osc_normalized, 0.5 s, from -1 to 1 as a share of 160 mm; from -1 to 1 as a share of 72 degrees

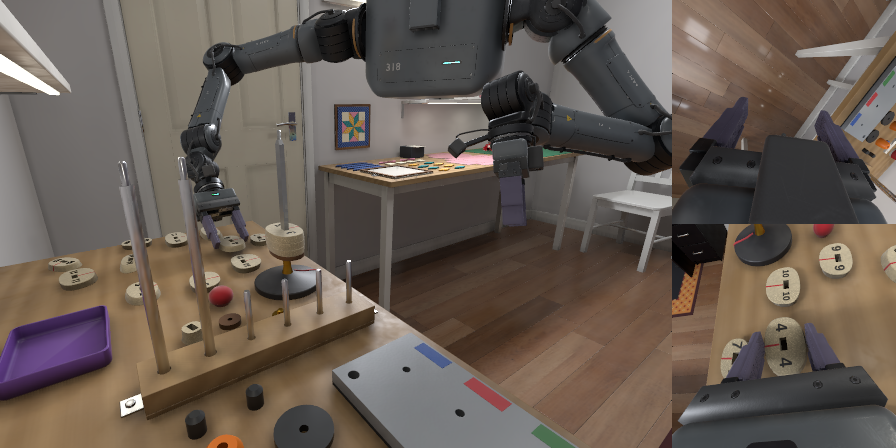R 409 -340 30, 34 67 -66, 89 -45 0, 55. L 329 224 122, 31 18 -93, 95 -10 30, 94. Base. Camera 962 201 297, -85 -42 -31, -44 90 -2

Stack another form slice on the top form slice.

[0.109, 0.325, 0.636, 0.002, -0.004, -0.015, -0.07, 0.000, 0.000, 0.000, 0.000, 0.000, 0.000, -1.00, 0.000, 0.000, 0.000]
